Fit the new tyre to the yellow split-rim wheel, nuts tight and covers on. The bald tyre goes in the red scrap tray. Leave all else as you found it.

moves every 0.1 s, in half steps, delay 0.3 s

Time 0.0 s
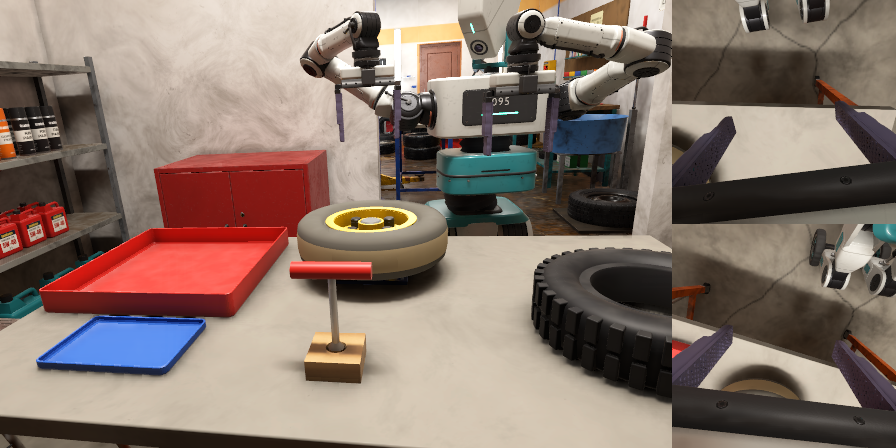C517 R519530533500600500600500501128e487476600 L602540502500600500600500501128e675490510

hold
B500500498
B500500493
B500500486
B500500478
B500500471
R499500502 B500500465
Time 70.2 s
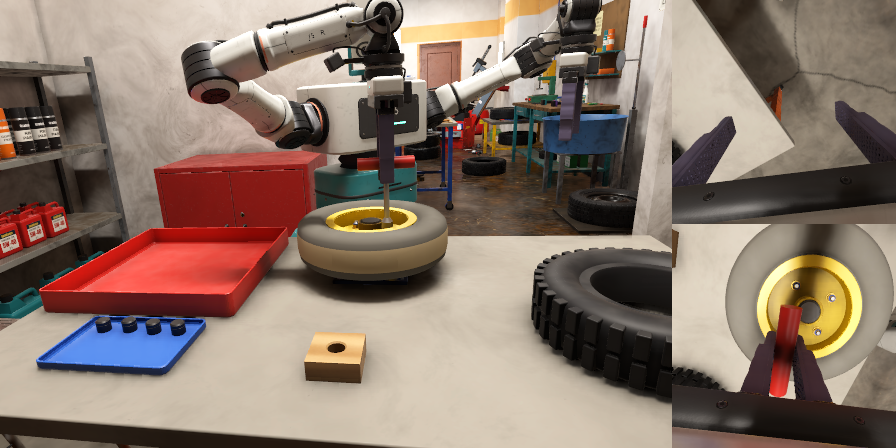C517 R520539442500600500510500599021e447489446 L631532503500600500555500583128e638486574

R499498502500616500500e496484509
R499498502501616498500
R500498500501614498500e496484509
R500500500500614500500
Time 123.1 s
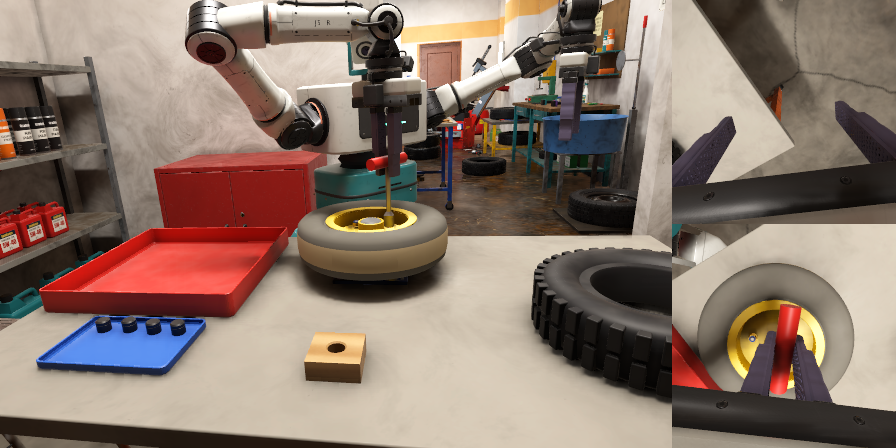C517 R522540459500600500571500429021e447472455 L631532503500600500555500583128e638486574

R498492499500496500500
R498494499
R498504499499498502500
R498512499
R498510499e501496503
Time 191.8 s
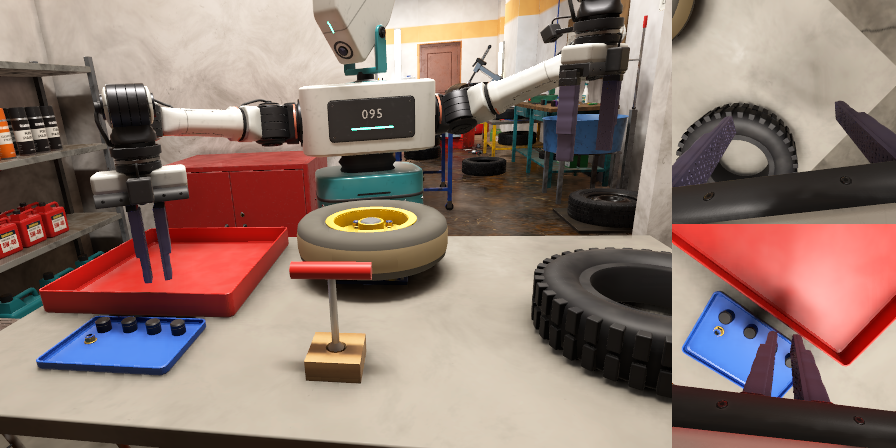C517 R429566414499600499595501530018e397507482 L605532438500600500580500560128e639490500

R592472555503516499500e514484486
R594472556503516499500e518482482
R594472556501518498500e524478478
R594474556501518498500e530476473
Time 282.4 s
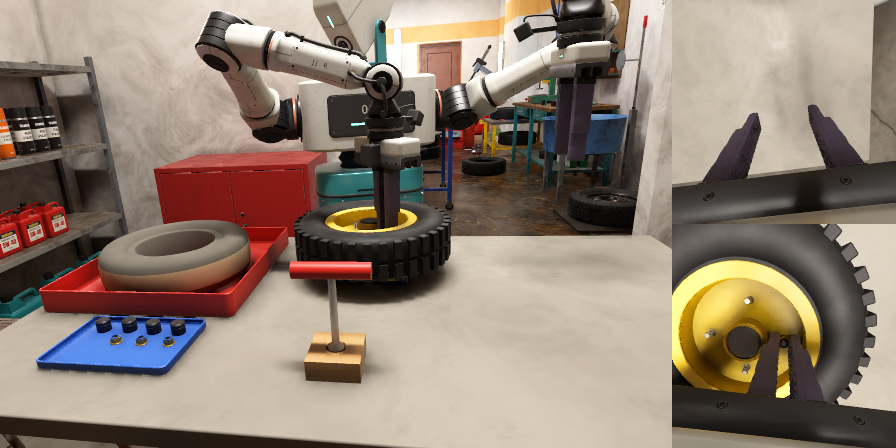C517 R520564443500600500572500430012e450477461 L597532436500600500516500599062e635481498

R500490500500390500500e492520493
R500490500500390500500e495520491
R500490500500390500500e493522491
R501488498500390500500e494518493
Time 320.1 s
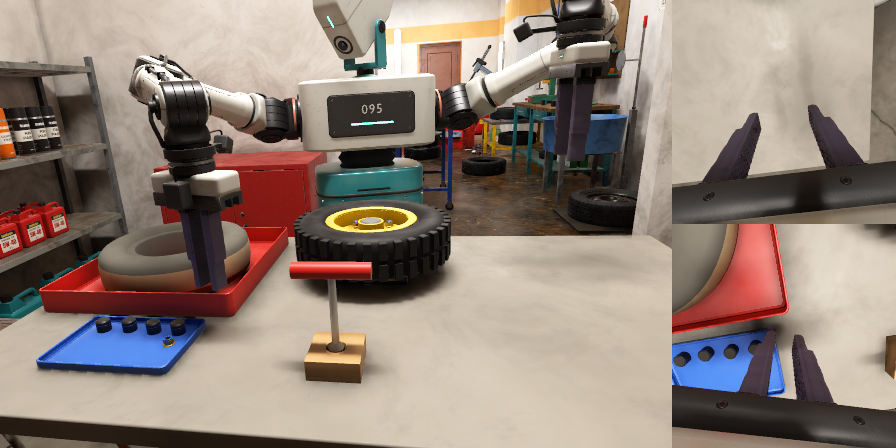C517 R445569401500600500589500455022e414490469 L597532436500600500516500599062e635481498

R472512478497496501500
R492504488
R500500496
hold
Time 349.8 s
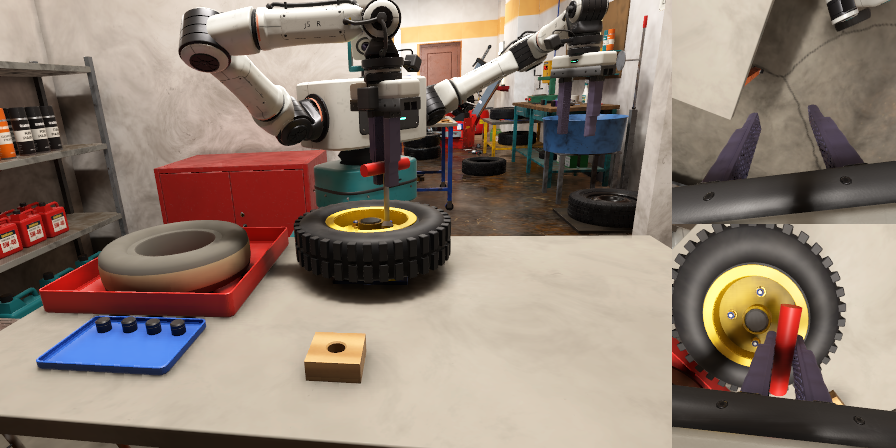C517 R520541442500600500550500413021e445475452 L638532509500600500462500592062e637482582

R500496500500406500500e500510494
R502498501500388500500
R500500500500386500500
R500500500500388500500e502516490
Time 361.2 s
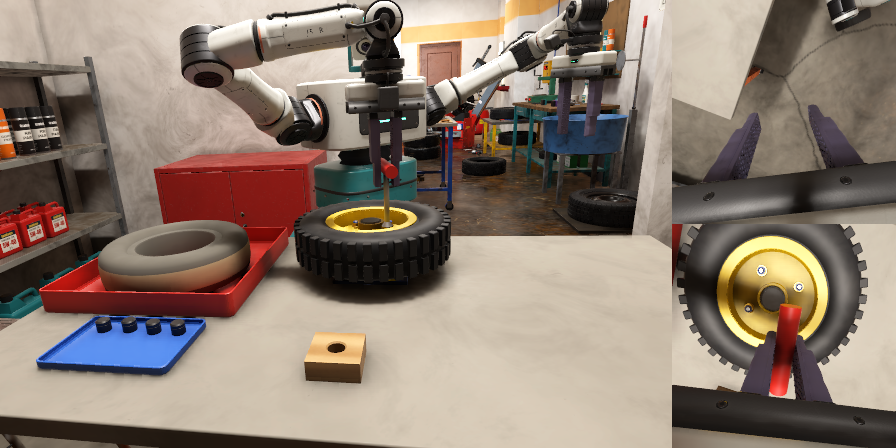C517 R520541442500600500600500508021e446482448 L638532509500600500462500592062e637482582

hold
R500498500500522500500
R500498500498540499500
R500492500
R500486500498502499500
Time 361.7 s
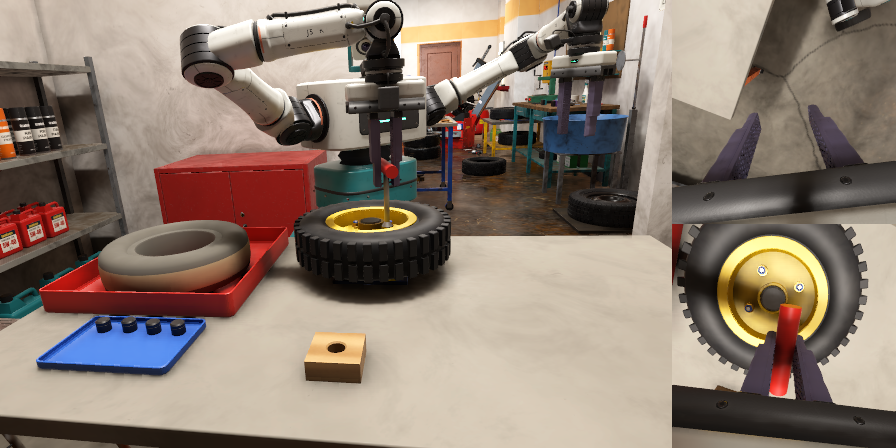C517 R520541442500600500600500504021e446482448 L638532509500600500462500592062e637482582

R502484501500462500500
R502484501500424500500e503502497
R499498502498406499500e499506497
R499502502500404500500
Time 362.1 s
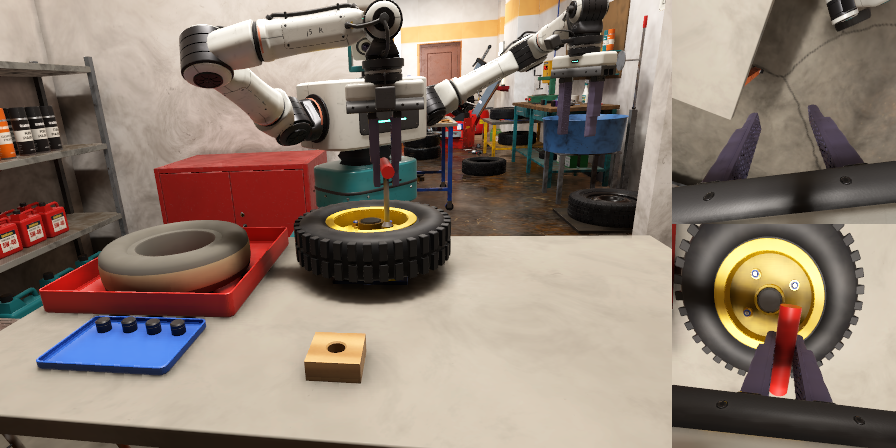C517 R520540442500600500600500507021e446482448 L638532509500600500462500592062e637482582

R499502502499406502500
R500502500499412502500
R500506500500446500500e499506497
R500512500
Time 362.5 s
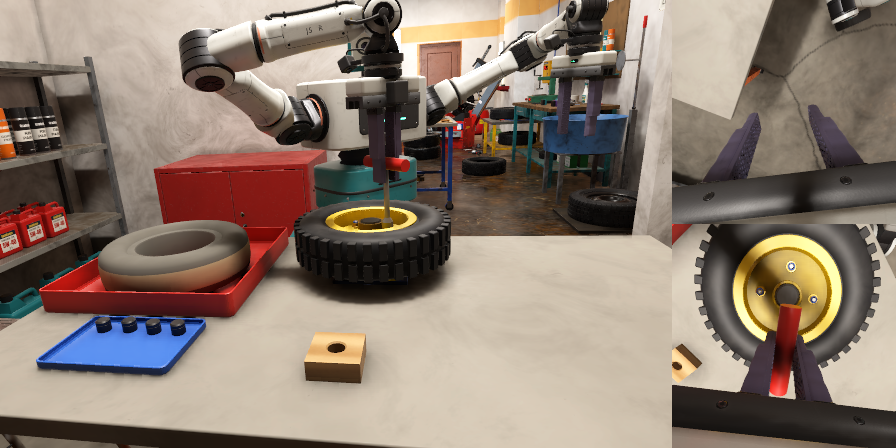C517 R520539443500600500576500565021e446484447 L638532509500600500462500592062e637482582

R500508500500498500500
hold
hold
hold
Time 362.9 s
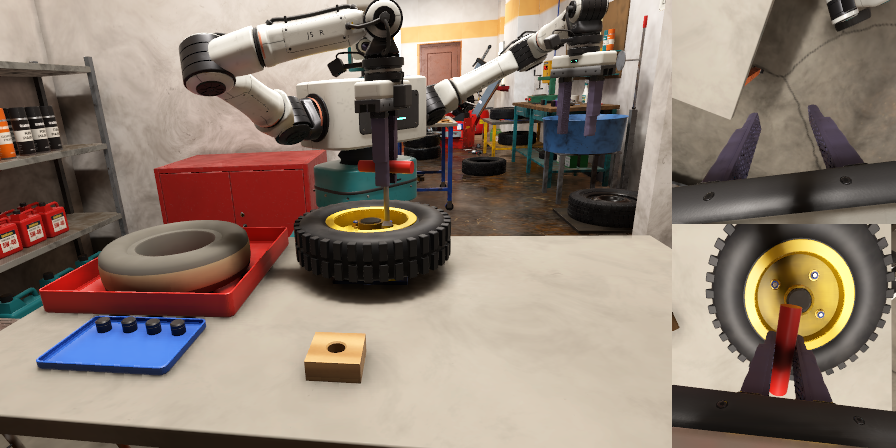C517 R520541443500600500551500586021e446486446 L638532509500600500462500592062e637481582

R500498500500534500500
R500498500500570500500
R500498500501588498500e497488507
R500498500500488500500
hold
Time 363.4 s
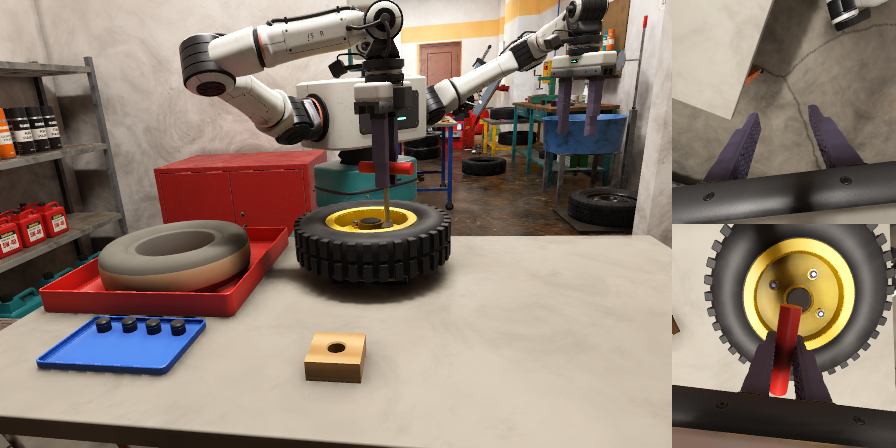C517 R520541443500600500563500578021e446485447 L638532509500600500462500592062e637481582

hold
hold
hold
R500500500500538500500
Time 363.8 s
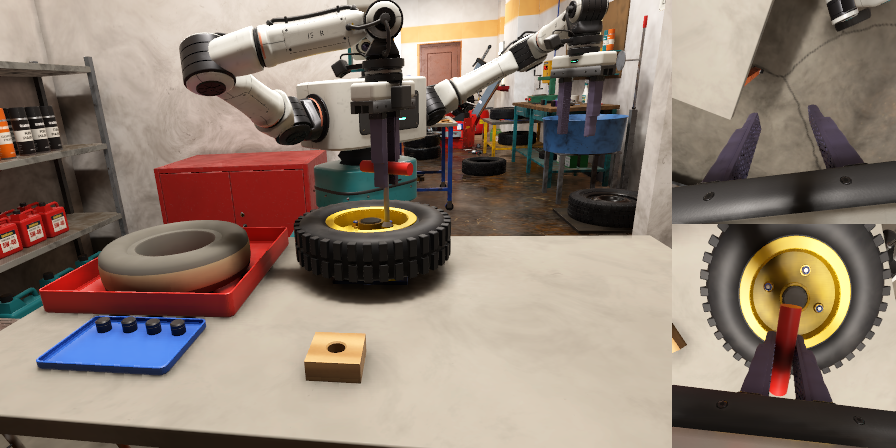C517 R520541443500600500565500576021e446485447 L638532509500600500462500592062e637482582

R500500500500576500500
R500500500500588500500
R500500500500594500500e500484506
R500498500500474500500
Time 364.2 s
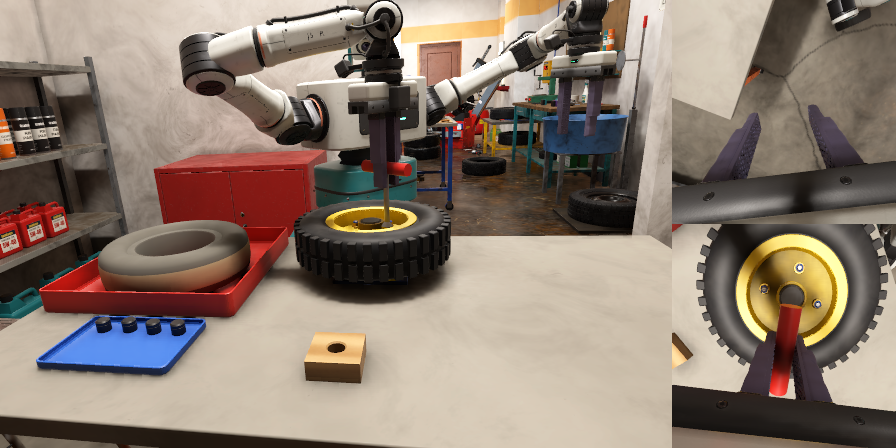C517 R520541442500600500582500557021e446485447 L638532509500600500462500592062e637482582

hold
hold
hold
R500498500500490500500
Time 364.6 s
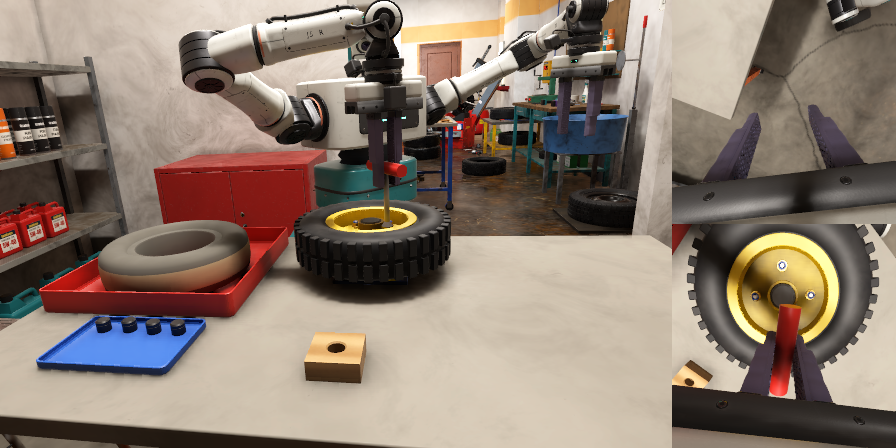C517 R520541442500600500586500551021e446485447 L638532509500600500462500592062e637481582

R499498502499506502500
R499498502499544502500
R499498502500578500500
R500500500500592500500e497488507
R500500500500602500500
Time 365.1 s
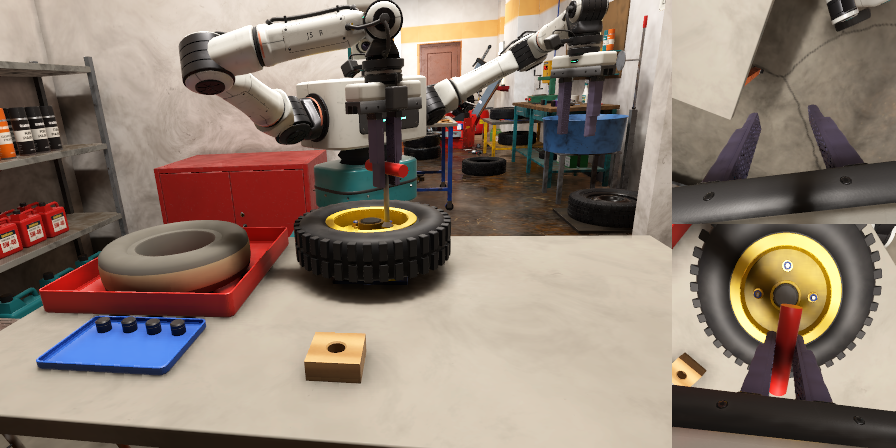C517 R520541443500600500589501545021e446484447 L638532509500600500462500592062e637481582

R500498500500466500500
hold
hold
hold
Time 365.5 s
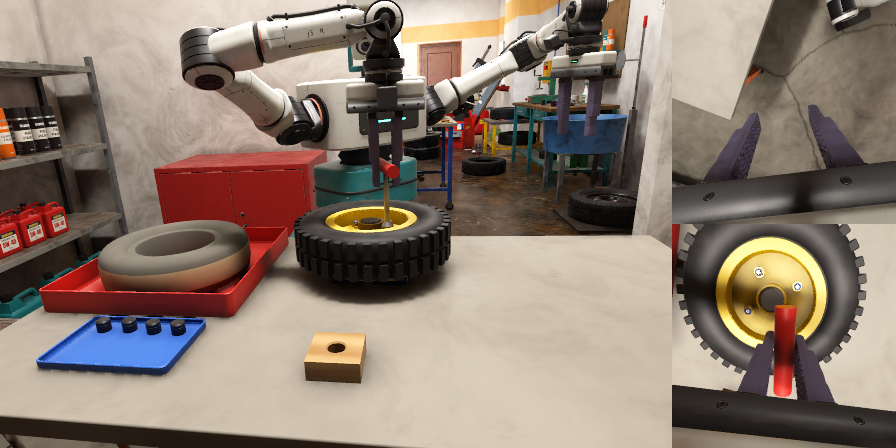C517 R520541443499600500600501497023e446484447 L638532509500600500462500592062e637482582

hold
R501498498500524500500
R501498498498540499500
R501492498
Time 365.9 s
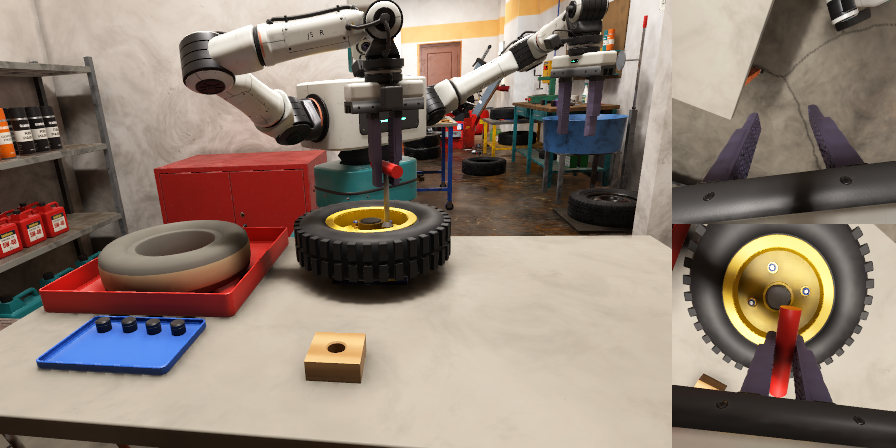C517 R520541443500600500596500527021e446485447 L638532509500600500462500592062e637482582

R501486498498494499500
R501486498498454499500e500496500
R502494501498420499500e499502497
R500500500500408500500
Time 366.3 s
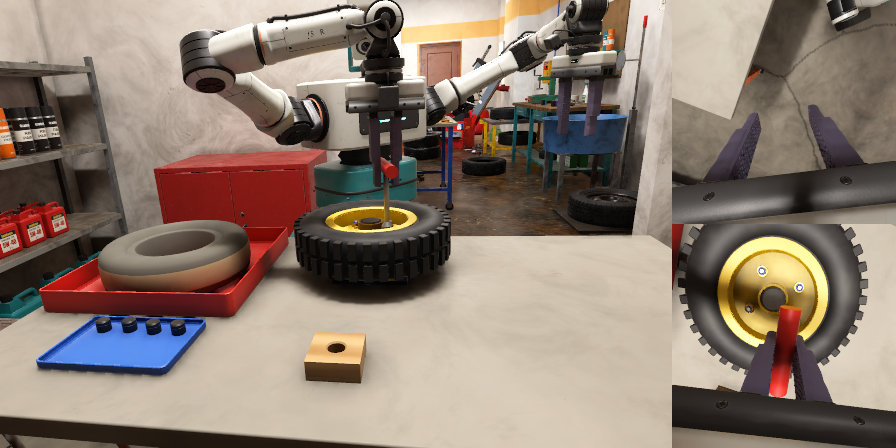C517 R520541443499600500600501510021e446484447 L638532509500600500462500592062e637482582

R500500500502408501500
R499500502502406501500e502510496
R499500502500412500500
R500506500498446499500
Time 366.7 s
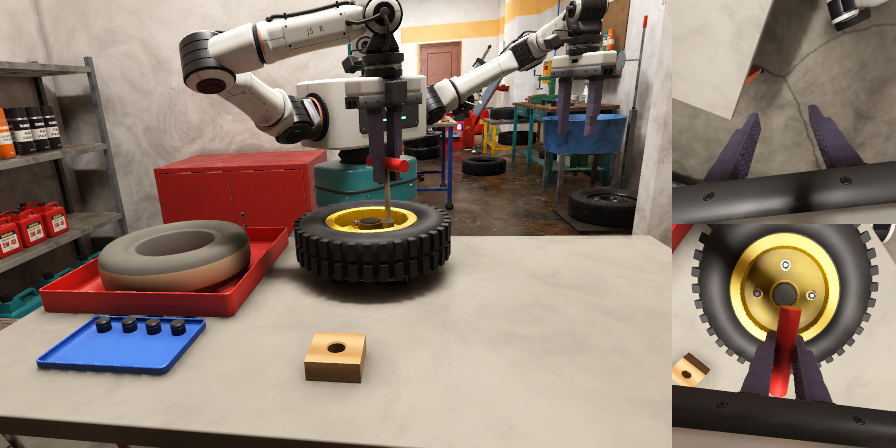C517 R520539442500600499583500556021e446485446 L638532509500600500462500592062e637481582

R500512500
R500508500
R500508500
hold
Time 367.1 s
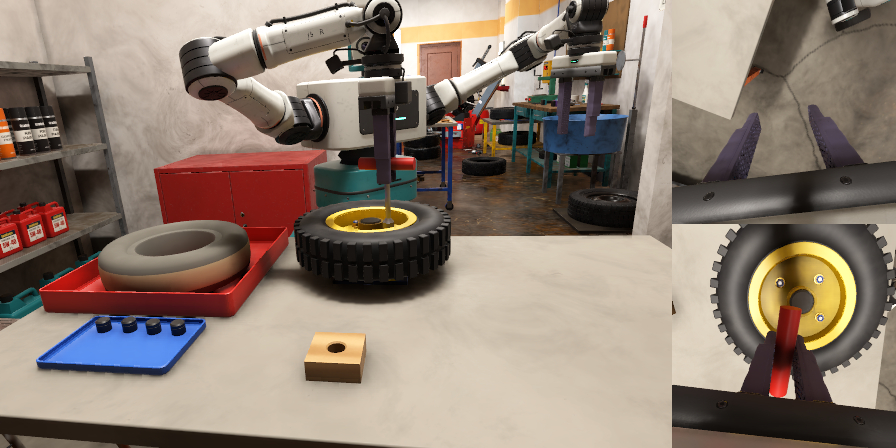C517 R520540443501600500536500593021e446488446 L638532509500600500462500592062e637481582

hold
R500500500
R500494500
hold
R497496501502500501500
R497504501
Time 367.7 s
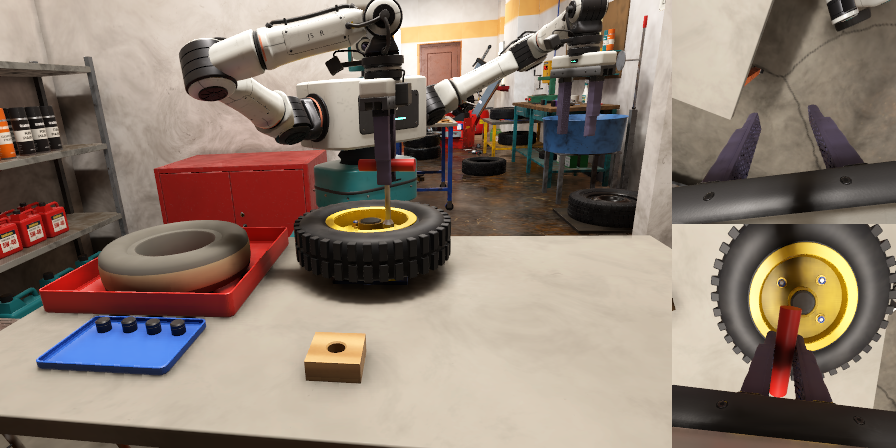C517 R520540443500600500536500593021e446488446 L638532509500600500462500592062e637482582

R500512500
R500510500
hold
hold
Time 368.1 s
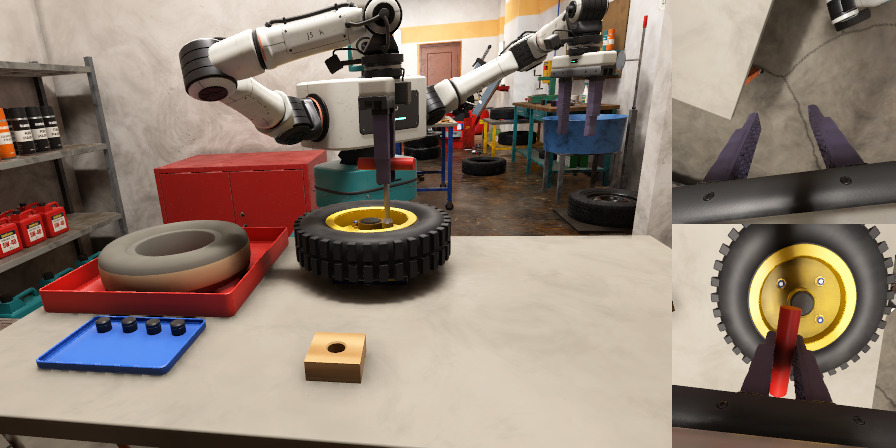C517 R520540443500600500536499593021e446488445 L638532509500600500462500592062e637481582

R501500498
R501494498
R499494497
R498496499500498500500
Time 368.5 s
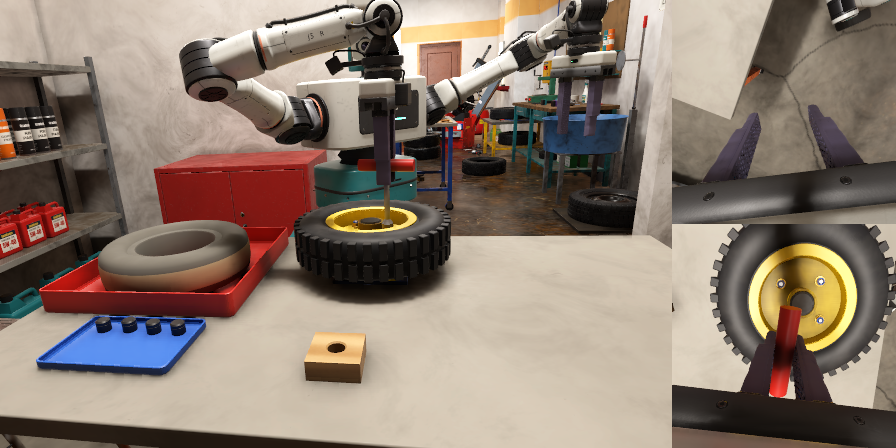C517 R520540443500600500536500593021e446488445 L638532509500600500462500592062e637481582

R498504499
R500512500
hold
hold
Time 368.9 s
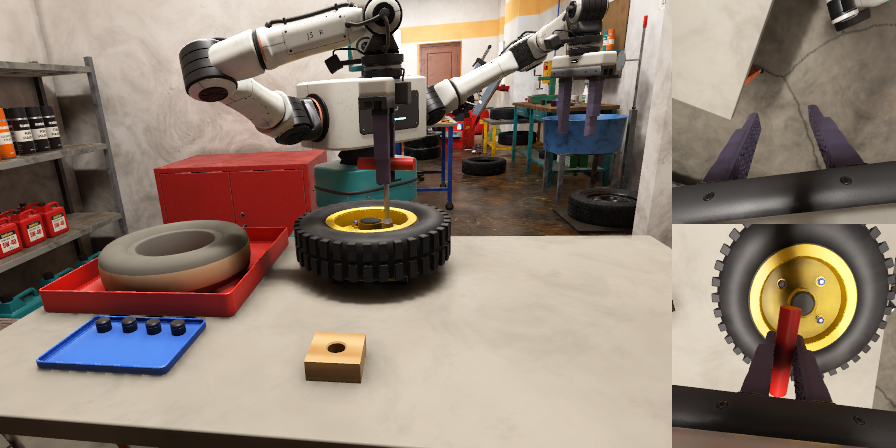C517 R520540442500600501536499593021e446488445 L638532509500600500462500592062e637482582

hold
hold
R500500500500534500500e498490504
R500500500500570500500
R500498500498584499500
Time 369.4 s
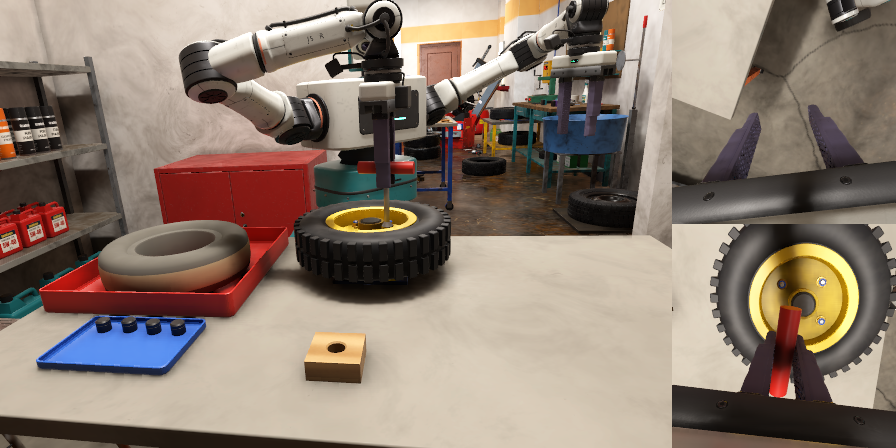C517 R520541442500600501535499594021e446489445 L638532509500600500462500592062e637481582

R500498500500492500500e500500500 L500500500
hold
R500500500500496500500
hold
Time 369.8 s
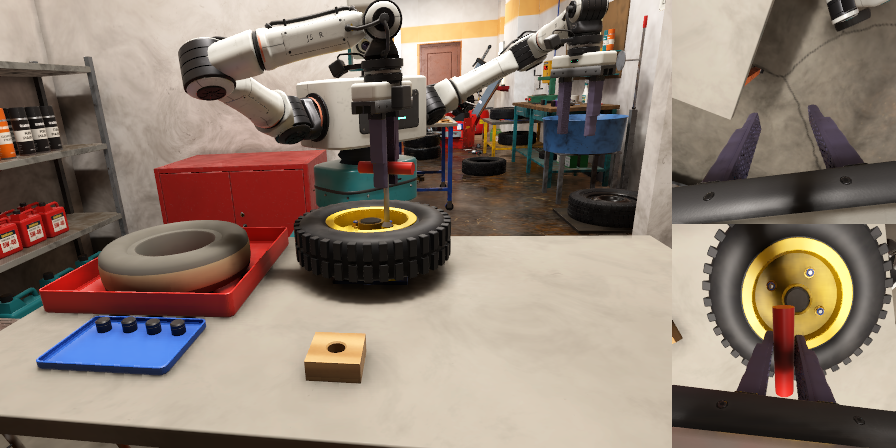C517 R520541443500600500563500578024e446487446 L638532509500600500462500592062e637481582

hold
R500498500500540500500
R500498500499574502500
R500498500500502500500
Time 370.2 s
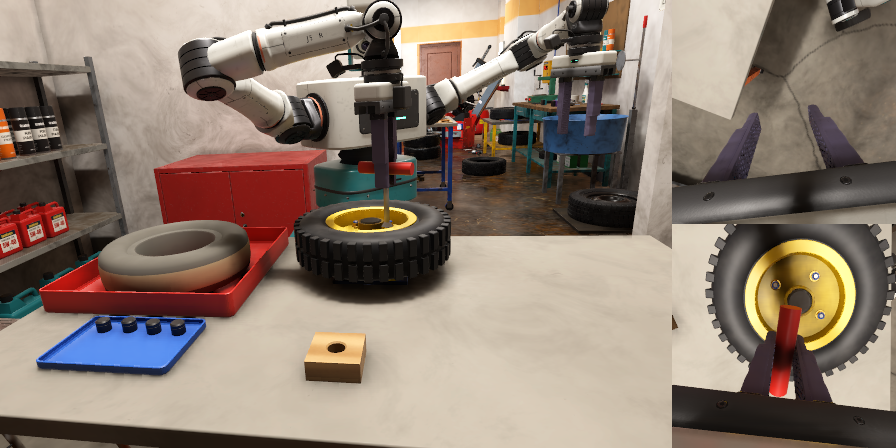C517 R520541443500600500550500587021e446487446 L638532509500600500462500592062e637481582

hold
hold
R500500500500512500500
hold
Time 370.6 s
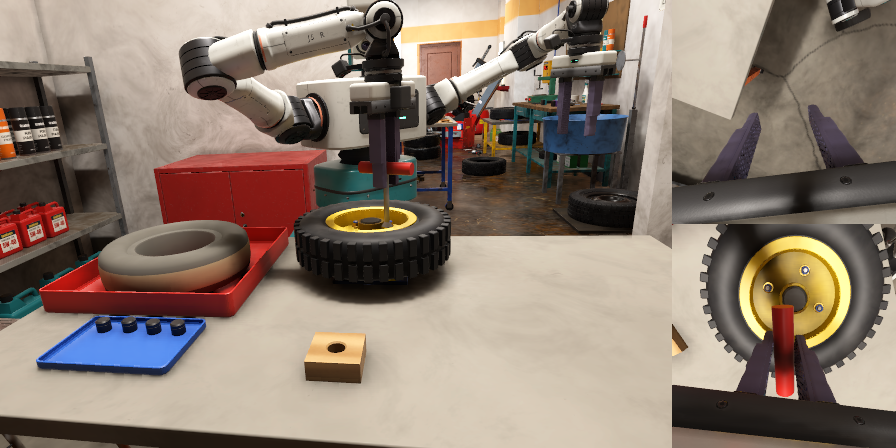C517 R520541443500600500554500584022e446488445 L638532509500600500462500592062e637481582

R500500500500512500500
R500500500500502500500e499496502
R500498500500488500500e499496502
R500486500500474500500
R500466500500462500500
R498458504500436500500
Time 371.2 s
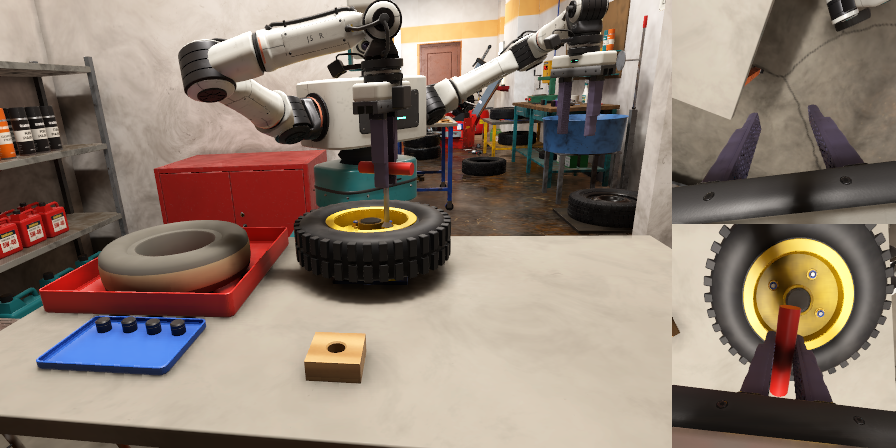C517 R520541443500600500553500585021e446488446 L638532509500600500462500592062e637481582

R494460509498406499500e504492502
R489472515497392501500e497498501
R485484522499388502500e491506501
R481496527500386500500e489514500
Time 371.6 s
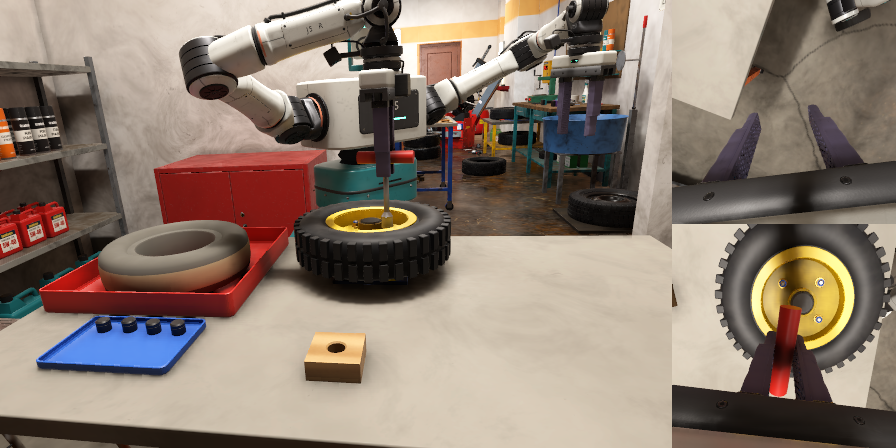C517 R519534443501600501515499599021e446487446 L638532509500600500462500592062e637481582

R480498528500386500500e487516499
R480498528500388500500e487514499
R481500527499388502500e489512500
R482500527500388500500e489514500
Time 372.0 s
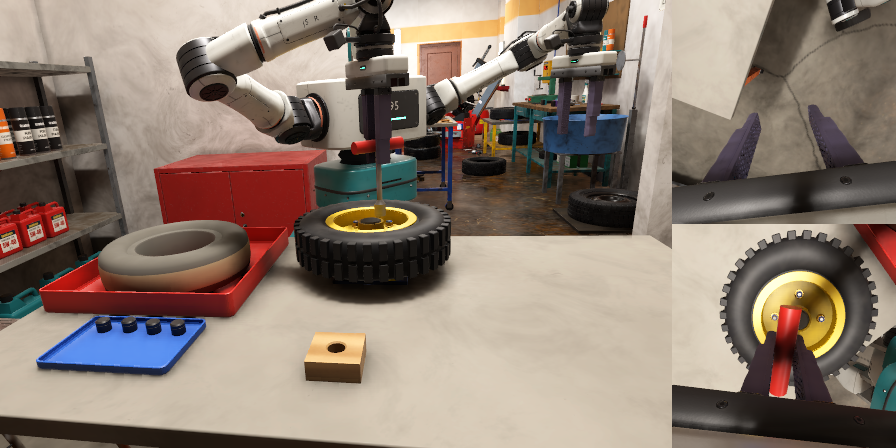C517 R516532448501600500434501575021e444489446 L638532509500600500462500592062e637481582

R482500527502388501500e489514500
R480500528501386503500e489512500
R480500528500386500500e494514500
R483506526500388500500e490518498
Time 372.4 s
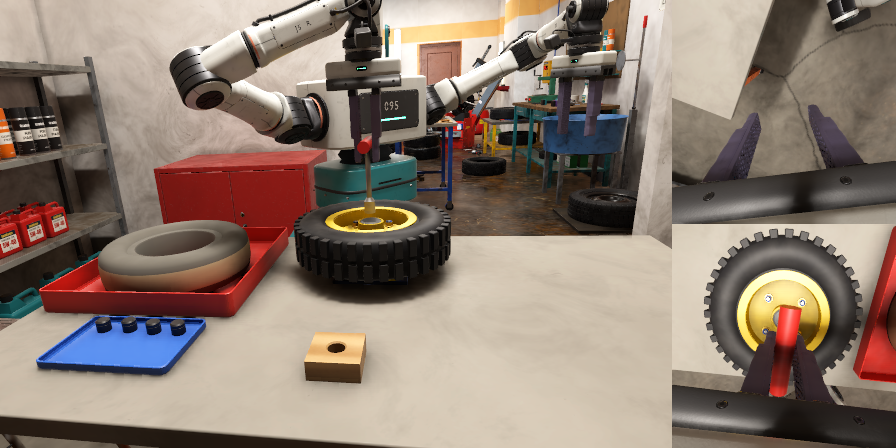C517 R511532454501600500400501498021e441492446 L638532509500600500462500592062e637481582

R485516522500388500500e489518500
R489524515502406501500e492520499
R495530507502434501500e492520499
R497528501500462500500
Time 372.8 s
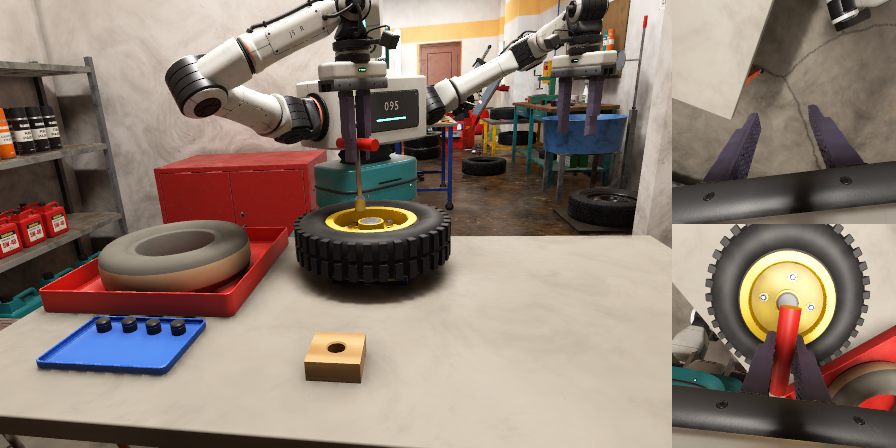C517 R507533460500600500437500422021e439496446 L638532509500600500462500592062e637481582

R499522502500486500500
R501512503
R500504500500500500500
hold
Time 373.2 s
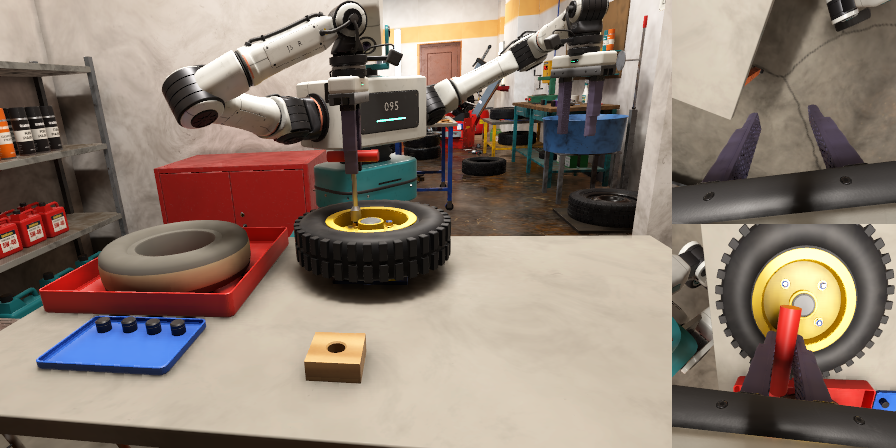C517 R506539461500600500477500403021e438499445 L638532509500600500462500592062e637481582

hold
R500500500500548500500
R500500500500598500500
R500498500500614500500e493486506
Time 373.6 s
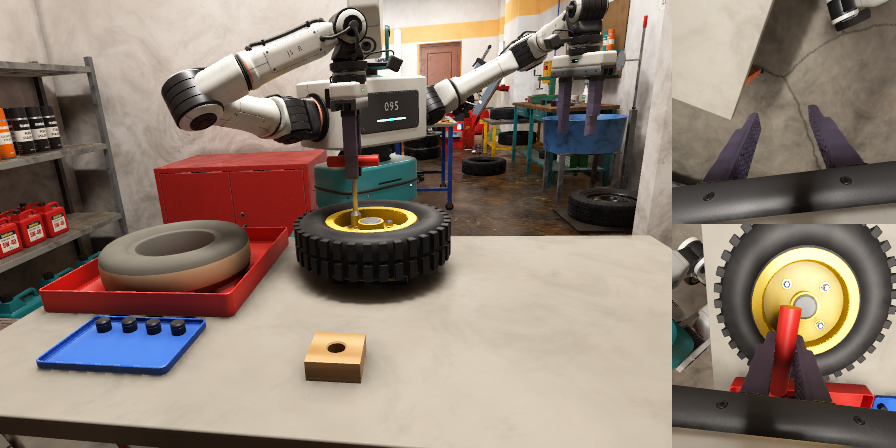C517 R506540462500600500477500403021e438500445 L638532509500600500462500592062e637481582

R500498500500616500500
R500498500500616500500
R500498500500616500500
R500500500500616500500e493486508
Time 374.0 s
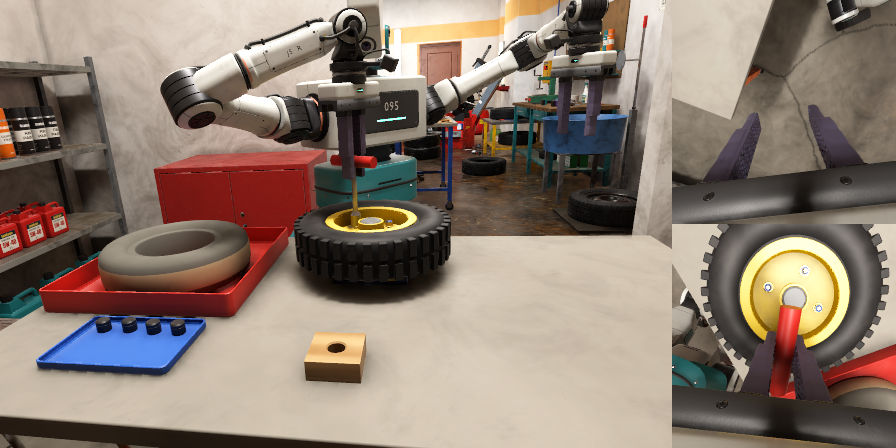C517 R506540461500600500427500432021e437498446 L638532509500600500462500592062e637481582

R500500500498616499500
R500498500498616499500
R501498498500616500500
R501498498500616500500e498486506
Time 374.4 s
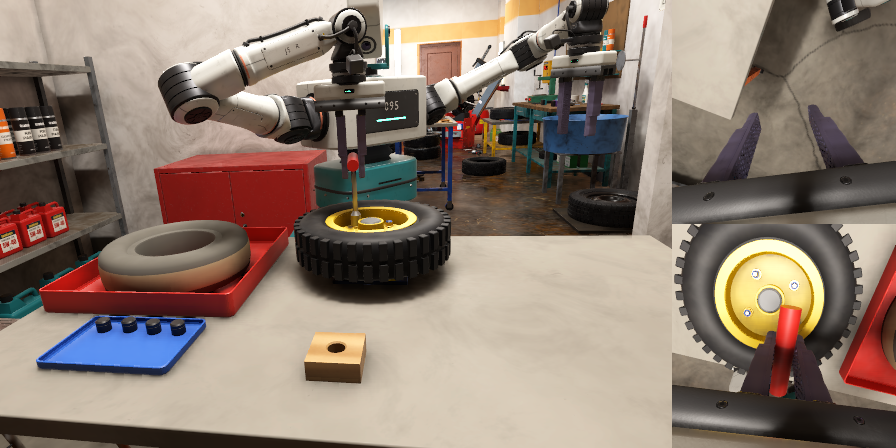C517 R506540461500600501401500515021e436496447 L638532509500600500462500592062e637481582

R500498500499616502500
R500498500497616501500
R500500500498616499500
R500500500500618500500e494486509
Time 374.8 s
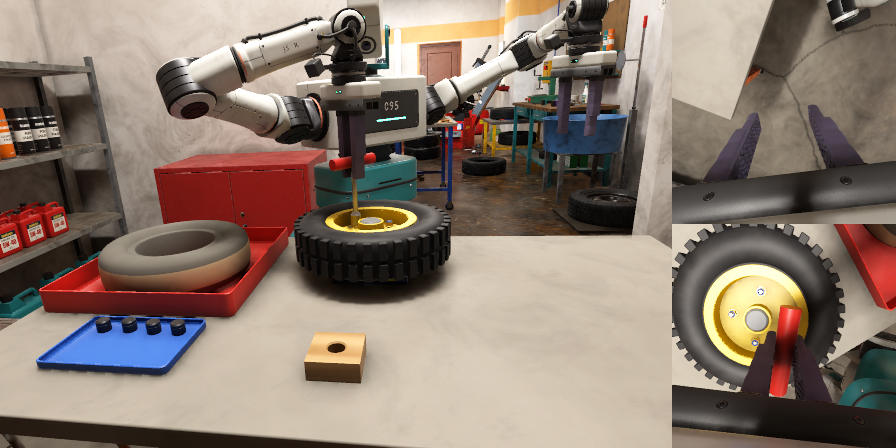C517 R506540462500600501450500587021e435494448 L638532509500600500462500592062e637481582

R500500500500618500500
R500498500500616500500
R500498500500616500500
R500498500500616500500e497486507
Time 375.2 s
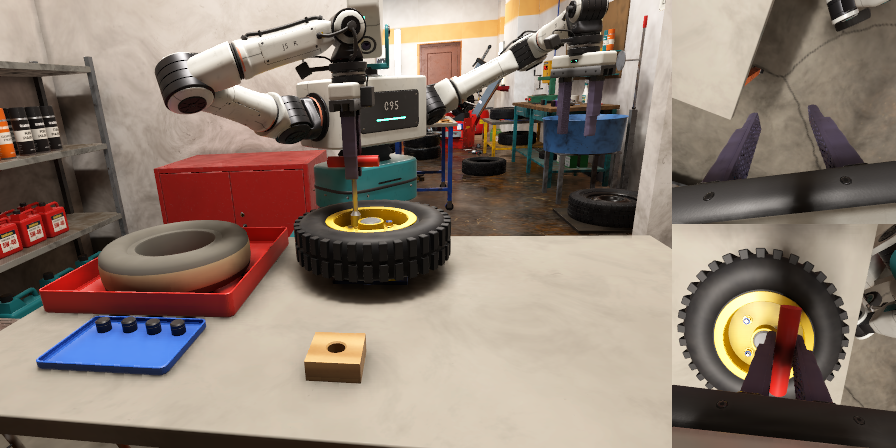C517 R506541462500600500547500588021e434491450 L638532509500600500462500592062e637481582

R500498500500616500500
R500498500500616500500
R500498500500616500500e497486507
R500498500500616500500
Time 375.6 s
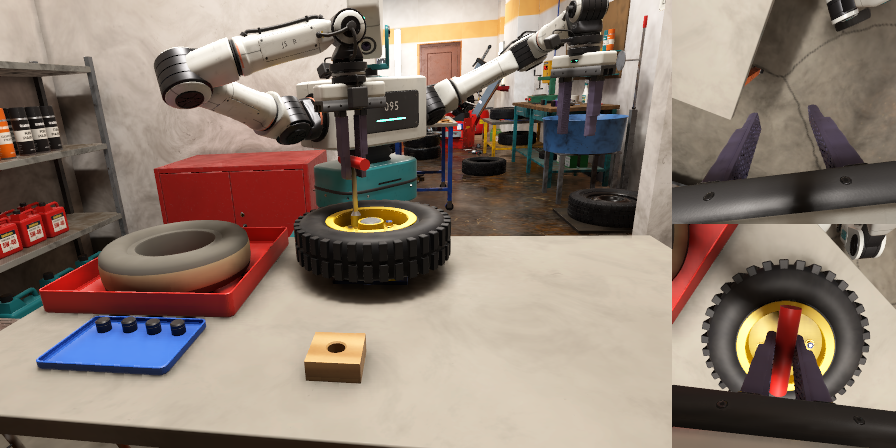C517 R506541462500600500596500529021e433489451 L638532509500600500462500592062e637481582

R500498500500608500500
R500492500500562500500
R500486500500504500500
R499488502500446500500e500496500
